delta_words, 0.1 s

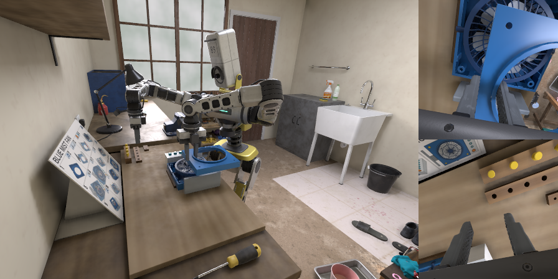R -343 364 917, 0 100 0, -29 0 96, 46. L -64 372 752, 0 100 -1, 91 0 41, 25. Base. Camera 514, 1 36 93, 100 -3 0

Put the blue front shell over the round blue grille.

R right 0 L left 7 down 2 away 41 tipaway 0 close 14
